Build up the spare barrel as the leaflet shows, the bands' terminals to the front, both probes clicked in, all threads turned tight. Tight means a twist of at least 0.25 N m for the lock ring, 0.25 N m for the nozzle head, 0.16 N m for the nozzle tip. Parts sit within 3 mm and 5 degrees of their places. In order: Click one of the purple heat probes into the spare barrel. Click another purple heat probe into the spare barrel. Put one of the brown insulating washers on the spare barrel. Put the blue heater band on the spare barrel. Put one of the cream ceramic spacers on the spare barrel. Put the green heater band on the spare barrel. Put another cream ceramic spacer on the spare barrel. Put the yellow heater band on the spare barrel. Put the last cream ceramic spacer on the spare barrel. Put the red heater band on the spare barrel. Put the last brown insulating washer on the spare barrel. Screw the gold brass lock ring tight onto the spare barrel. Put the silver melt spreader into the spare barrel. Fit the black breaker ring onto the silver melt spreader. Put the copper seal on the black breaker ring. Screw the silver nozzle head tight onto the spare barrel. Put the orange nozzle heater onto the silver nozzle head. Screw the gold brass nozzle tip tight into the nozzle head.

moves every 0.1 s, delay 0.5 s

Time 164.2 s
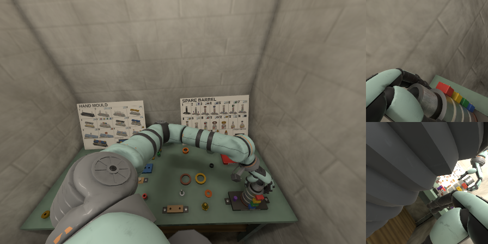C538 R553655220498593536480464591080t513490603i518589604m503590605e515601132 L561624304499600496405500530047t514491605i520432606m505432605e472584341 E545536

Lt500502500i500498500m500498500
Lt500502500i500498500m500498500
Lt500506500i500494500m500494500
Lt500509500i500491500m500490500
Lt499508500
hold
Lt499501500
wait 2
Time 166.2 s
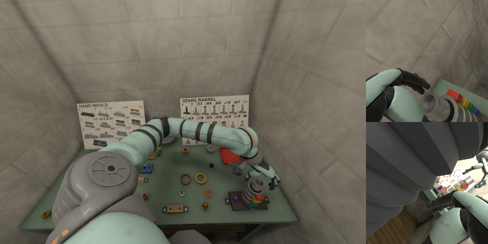C538 R553655220498593536480464591080t513490603i518589604m503590605e515601132 L560613305499600497405501532070t513502605i520420606m505419605e472577344 E545536

L450502518500514501500
L450511517500515501500
L452518517500515501500
L455524516501514501500
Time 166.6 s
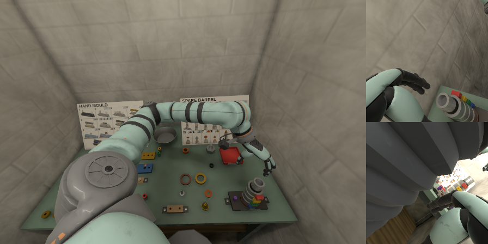C538 R553655220498593536480464591080t513490603i518589604m503590605e515601132 L549595310500600497412501548070t513502605i520420606m505419605e462565348 E545536

L457529515501514501500
L461534514500514500500
L465538512500514500500
L469542510501514501500
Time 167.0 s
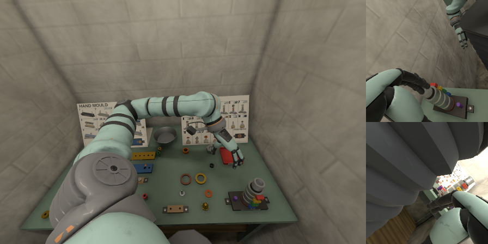C538 R553655220498593536480464591080t513490603i518589604m503590605e516601132 L527595317500600498425501566070t513502605i520420606m505419605e441562346 E545536

L473546509501514501500e491522491
L479549507501514500500
L485549505501513500500
L491543503501512500500
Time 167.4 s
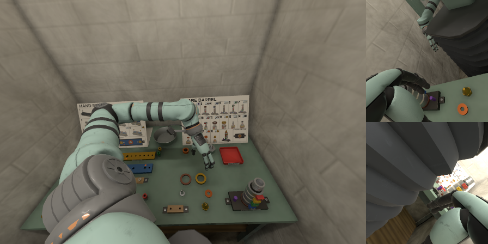C538 R553655220498593536480464591080t513490603i518589604m503590605e516601132 L509608324500600499440501580070t513502605i520420606m505419605e425562340 E545536

L495535501501510501500
L498519499
L500505499501501500500
hold
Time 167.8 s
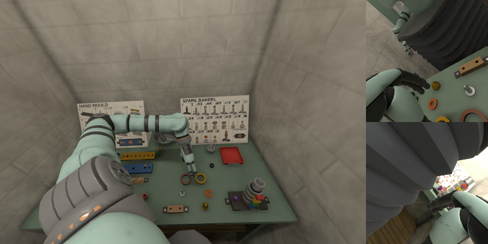C538 R553655220498593536480464591080t513490603i518589604m503590605e516601132 L497629328501600499459501591070t513502605i520420606m505419605e421571335 E545536

hold
hold
hold
L501498499
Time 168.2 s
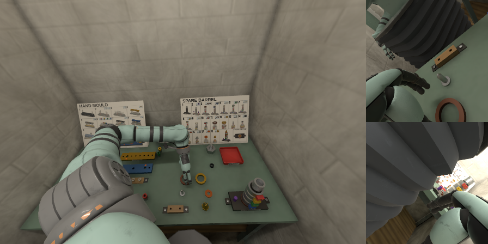C538 R553655220498593536480464591080t513490603i518589604m503590605e516601132 L494644329500600499472501596070t513502605i520420606m505419605e424580334 E545536

L502498499
hold
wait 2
L500507500
L500516500500501501500
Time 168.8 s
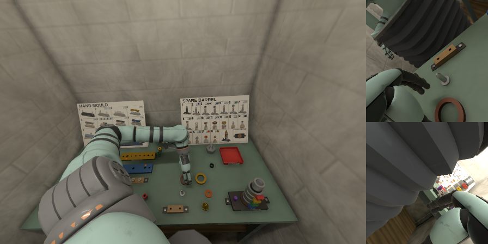C538 R553655220498593536480464591080t513490603i518589604m503590605e516601132 L494644329500600500472500596070t513502605i520420606m505419605e424580334 E545536

L501519499
L501518499
L500514500
L500509499
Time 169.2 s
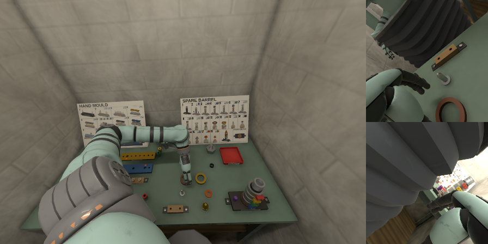C538 R553655220498593536480464591080t513490603i518589604m503590605e516601132 L494645329500600500472500596070t513502605i520420606m505419605e424580334 E545536

L500504499
hold
hold
Lt500498500i500502500m500503501
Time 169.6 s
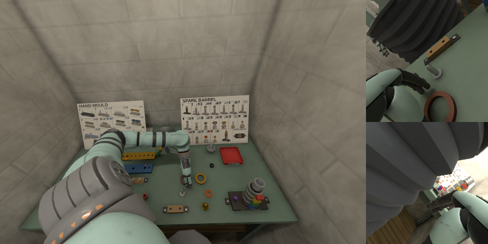C538 R553655220498593536480464591080t513490603i518589604m503590605e516601132 L494653329500600499473500596070t513502605i520420606m505419605e426586333 E545536

Lt500496500i500504500m500506501
Lm500505500
Lt500496500i500504500
Lt500496500i500504500m500505500
Li500504500m500505501
Lt500496500i500504500
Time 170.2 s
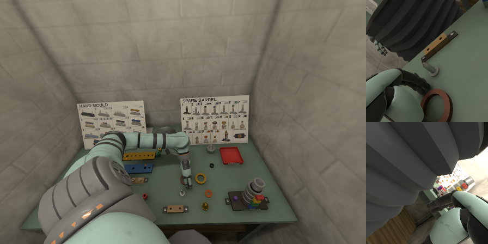C538 R553655220498593536480464591080t513490603i518589604m503590605e516601132 L494655329500600500473500596069t513502605i520420606m505419605e427587332 E545536

Lt500496500i500504500m500505500
Lt500496500i500504500
Lt500501500i500499500m500505500
Lm500505500
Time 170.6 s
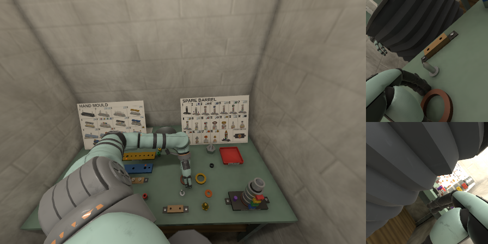C538 R553655220498593536480464591080t513490603i518589604m503590605e516601132 L494655329500600500473500596060t513497605i520426606m505423605e426587332 E545536

Lm500505500
hold
Lm500505500
Lt500496500i500501500m500502500
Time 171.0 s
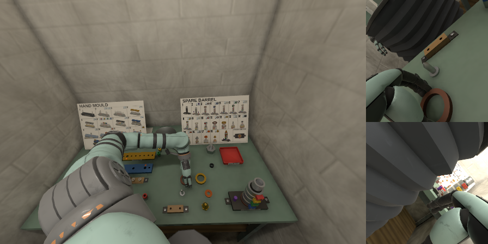C538 R553655220498593536480464591080t513490603i518589604m503590605e516601132 L494655329500600500473500596055t513494605i520429606m505426605e426587332 E545536

Lt501488500i499505500m500505500
Lt501481499i499508500m500508499
Li499508500m500509499
Lt501482498i500509499m500510498
Lm500510498
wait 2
L501486500500499500500
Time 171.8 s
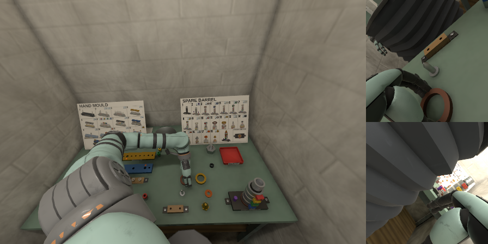C538 R553655220498593536480464591080t513490603i518589604m503590605e516601132 L494655329500600500473500596052t513493605i520429606m505429605e426587332 E545536

L503471499500498500500
L509459496500495500500
L516453493500493500500
L523453490500493500500
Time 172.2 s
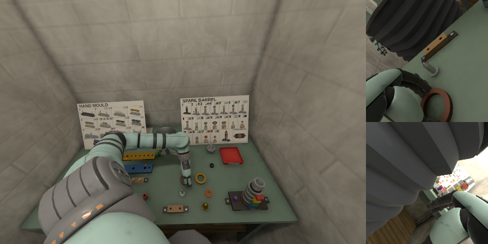C538 R553655220498593536480464591080t513490603i518589604m503590605e516601132 L494655329500600500473500596051t513493605i520430605m505430605e426587332 E545536

L530456488499494500500
L536461487499496500500
L539465485499496500500
L541468484499496500500
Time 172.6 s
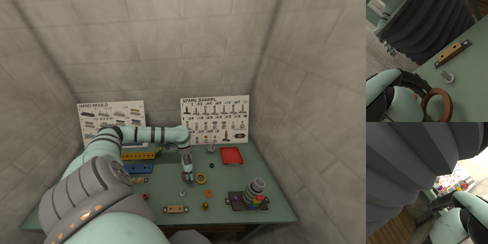C538 R553655220498593536480464591080t513490603i518589604m503590605e516601132 L497642328500600501467499594051t513493605i521430605m505430605e425581334 E545536

L543471483500496499500
L545474482500496499500
L546477481500497499500
L547480481500497499500
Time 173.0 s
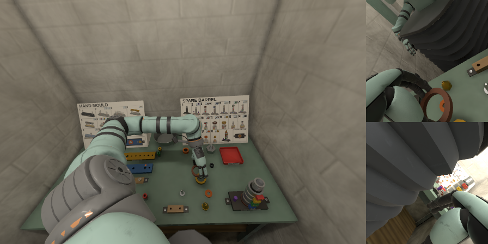C538 R553655220498593536480464591080t513490603i518589604m503590605e516601132 L511623323499600501460499592051t513493605i521430605m505430605e431575340 E545536

L548483481500497499500
L549487481500497499500
L547493481500497499500
L537503485500497499500
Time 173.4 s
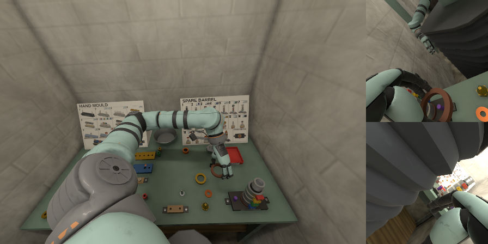C538 R553655220498593536480464591080t513490603i518589604m503590605e516601132 L530612316499600500454499589051t513493605i521430605m505430605e449574345 E545536

L525510489500498499500
L512507495
L502502499
hold
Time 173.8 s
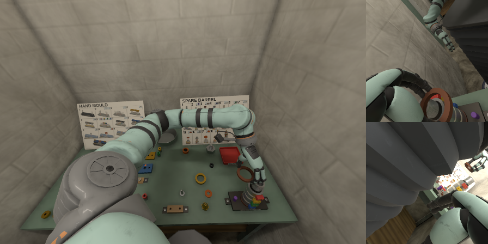C538 R553655220498593536480464591080t513490603i518589604m503590605e515601132 L552605308499600500451499587051t513493605i521430605m505430605e471573345 E545536

hold
hold
hold
hold
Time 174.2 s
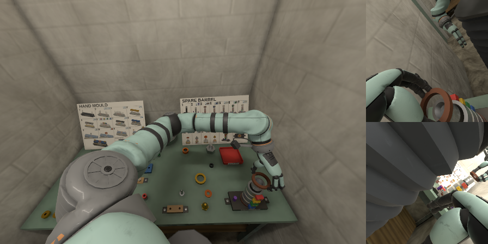C538 R553655220498593536480464591080t513490603i518589604m503590605e515601132 L561608304499600500449500586051t513493605i521430605m505430605e483575342 E545536

L498499499
hold
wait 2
L500507500
L500515501
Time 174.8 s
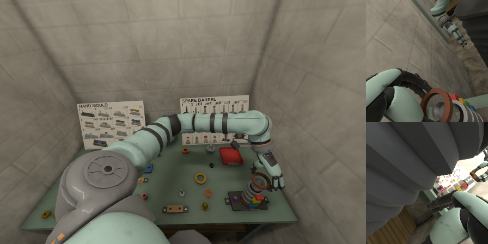C538 R553655220498593536480464591080t513490603i518589604m503590605e515601132 L561609304500600500449500586051t513493605i521430605m505430605e482575342 E545536

L500519500e498516494
L499521500
L499518499
L499513499
L499506499
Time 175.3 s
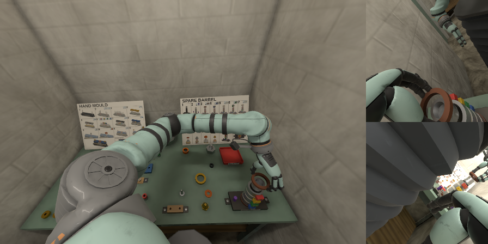C538 R553655220498593536480464591080t513490603i518589604m503590605e515601132 L561610304500600500449500586051t513493605i521430605m505430605e482576342 E545536

hold
hold
Lt500491500i499504500m500505500
Lt501500500i500500501m500501500
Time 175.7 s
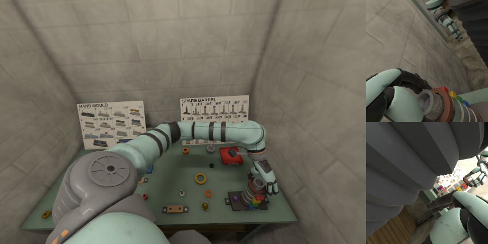C538 R553655220498593536480464591080t513490603i518589604m503590605e515601132 L561619304500600500449500586051t513493605i521430605m505430605e481583339 E545536

Lt500501500i500499500m500499500
Lt500501500i500498500m500498500
Lt500501500m500498500
Lt500502500i500497500m500497500
L500498500t500506500i500494500m500494500
Lt500504500
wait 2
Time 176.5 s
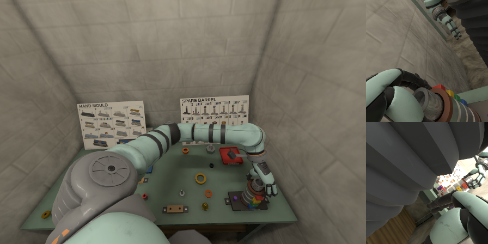C538 R553655220498593536480464591080t513490603i518589604m503590605e515601132 L561621304500600500449500586056t513495605i520428606m505428605e481584339 E545536

hold
hold
hold
hold
L499492499
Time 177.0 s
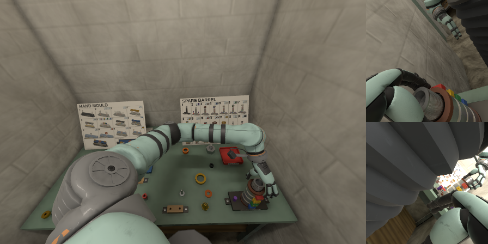C538 R553655220498593536480464591080t513490603i518589604m503590605e515601132 L562621304500600500449500586065t513500605i520422606m505422605e481584339 E545536

L499481499
L496469502
L491459505500499500500
L480462509
L467474516500499500500
L459489521500498500500
L457503523499497501500
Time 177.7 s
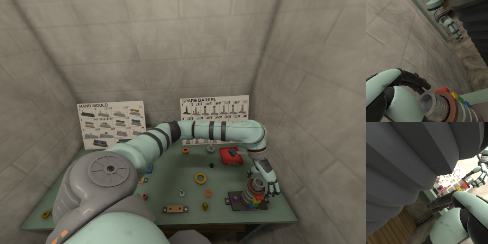C538 R553655220498593536480464591080t513490603i518589604m503590605e515601132 L561616304500600500449500586066t513500605i520422606m505422605e482582340 E545536

L457513523499497501500
L459520521500496501500
L462525519500496501500
L464529518500495501500
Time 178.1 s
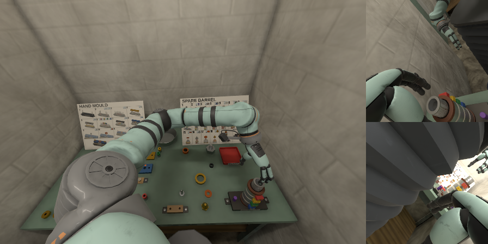C538 R553655220498593536480464591080t513490603i518589604m503590605e515601132 L551603310501600501447500585066t513500605i520422606m505422605e473572345 E545536

L467533517500495500500
L471536515500495500500e468515486
L475539512500494501500e475516486
L480542510500494501500
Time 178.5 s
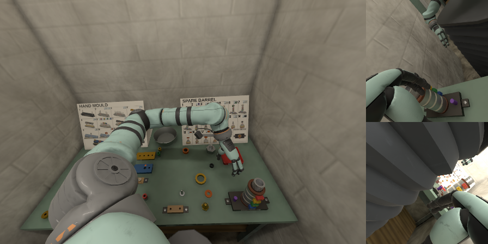C538 R553655220498593536480464591080t513490603i518589604m503590605e516601132 L533610319500600500442500581066t513500605i520422606m505422605e452573346 E545536

L486540507501494500500
L493534503501495500500
L497523500501497500500
L499509500
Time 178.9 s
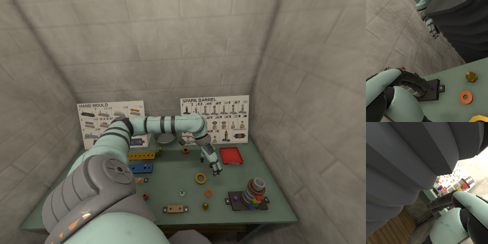C538 R553655220498593536480464591080t513490603i518589604m503590605e516601132 L519625327500600499436501576066t513500605i520422606m505422605e436577341 E545536

hold
hold
hold
hold
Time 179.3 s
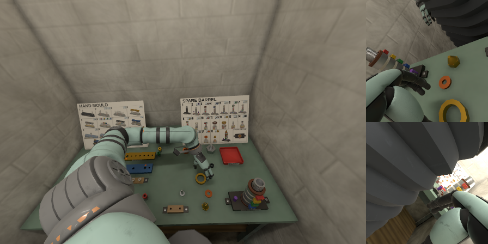C538 R553655220498593536480464591080t513490603i518589604m503590605e516601132 L514642329500600499430501571066t513500605i520422606m505422605e430584335 E545536

hold
L501498499
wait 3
L500507499
L500516499500499501500
L500519500
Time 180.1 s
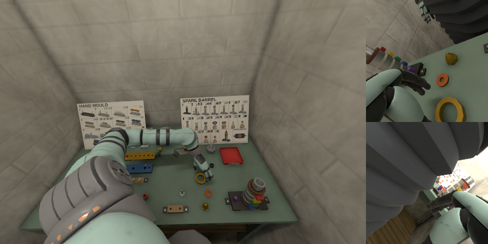C538 R553655220498593536480464591080t513490603i518589604m503590605e516601132 L514643329500600500429500571066t513500605i520422606m505422605e429586334 E545536

L500519499500500500500
L500515499
L500509499
L500504500
hold
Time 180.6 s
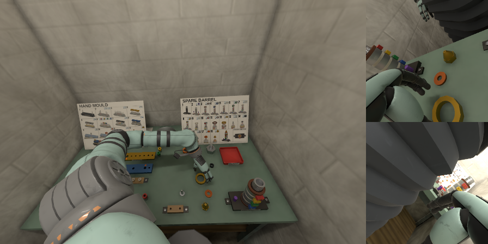C538 R553655220498593536480464591080t513490603i518589604m503590605e516601132 L514647329500600500429500570066t513500605i520422606m505422605e430588334 E545536

hold
hold
Lt500496500i500504500m500505500
hold
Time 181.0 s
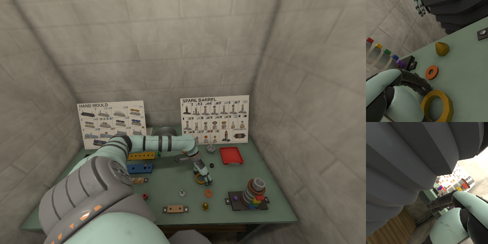C538 R553655220498593536480464591080t513490603i518589604m503590605e516601132 L513654329500600500429500570066t513500605i520422606m505422605e431592332 E545536

Lt500496500i500504500m500505500
Lt500496500i500504500m500505500
Lt500496500i500504500m500505500
Lt500496500i500504500m500505500
Lt500501500i500504500m500505500
Li500505500m501500500
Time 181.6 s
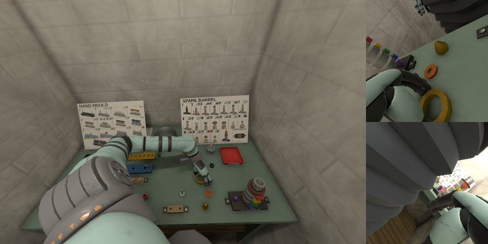C538 R553655220498593536480464591080t513490603i518589604m503590605e516601132 L513655329500600500429500570060t513497605i520425606m505425605e431592332 E545536

Li500501500
Lt500492500i499501500m500502500
Lt500485499i499503499m500506499
Lt501481498i499507499m499508498
Lm500508498
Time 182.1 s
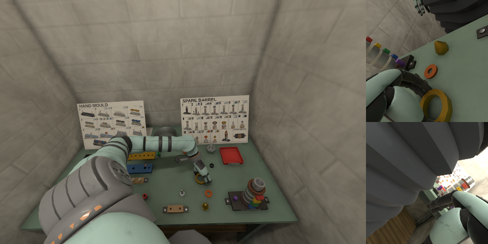C538 R553655220498593536480464591080t513490603i518589604m503590605e516601132 L513655329500600500429500570052t513495605i520430606m505431605e431592332 E545536

Lt501483498i500509499m500510498
hold
Lt500483498
hold
